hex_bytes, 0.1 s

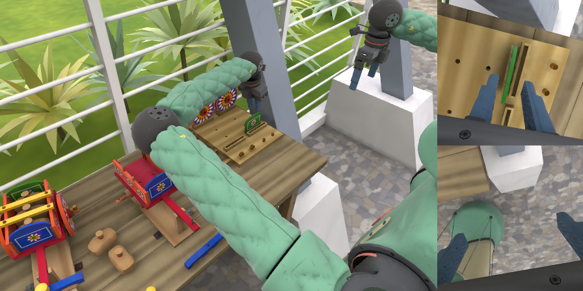R 474 531 910, 0 100 0, 73 0 68, 110. L 140 719 1024, 15 98 14, 69 0 -72, 29. Base. Camera 833, 0 67 74, 100 0 0

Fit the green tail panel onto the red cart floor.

8008008008008008000007EB7FE830800800800BB7800800800
